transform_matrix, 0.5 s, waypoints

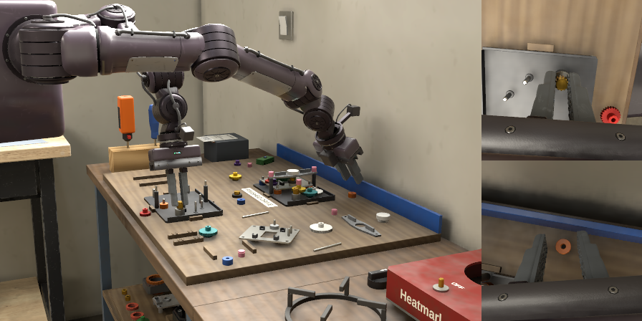R 797 -230 72, 57 5 -82, 9 -100 0, 32. L 370 -132 57, -4 -26 -96, -99 17 0, 12. Base. Camera -254 -1377 487, 52 82 -24, 84 -54 -1
right matrix: 0.817 0.090 0.569 0.797 0.073 -0.996 0.053 -0.230 0.571 -0.002 -0.821 0.072; gripper: 0.032
left matrix: -0.165 -0.985 -0.044 0.370 -0.950 0.171 -0.261 -0.132 0.265 -0.001 -0.964 0.057; gripper: 0.012
base: 0.000 0.000 0.000

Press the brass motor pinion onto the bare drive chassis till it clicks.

right matrix: 0.817 0.090 0.569 0.796 0.073 -0.996 0.053 -0.230 0.572 -0.002 -0.821 0.073
left matrix: -0.165 -0.985 -0.043 0.370 -0.950 0.171 -0.261 -0.131 0.264 -0.002 -0.965 0.045; gripper: 0.000
